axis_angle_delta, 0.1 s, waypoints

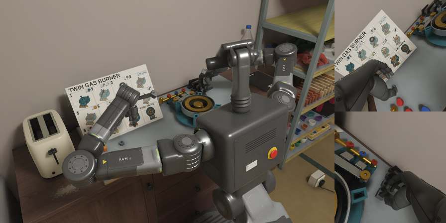R 572 -274 77, 0 0 -100, 100 1 0, 19, tips 15 30 124, 24 64 125, 6 64 126, -10 41 66, -22 39 60. L 422 251 168, 0 0 -100, -97 26 0, 34, tips 15 -23 124, 23 -71 126, 6 -71 126, -10 -40 66, -22 -39 60. Base. Camera -426 557 847, 71 -40 -59, -53 -85 -5

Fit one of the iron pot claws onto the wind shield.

right position: 0.0 0.0 -1.2; rotation: 0.15 0.87 -0.47 0.5; gripper: 0.5; thumb: 0.0 0.8 0.0; index: 0.0 -0.7 0.0; middle: 0.0 -0.8 -0.1; ring: 0.0 0.0 0.0; little: 0.0 0.0 0.0
left position: 0.0 -0.1 0.0; rotation: -0.70 0.34 -0.63 0.4; gripper: 3.4; thumb: 0.0 0.1 0.0; ring: 0.0 0.0 0.0; little: 0.0 0.0 0.0
base: 0.0 0.0 0.0
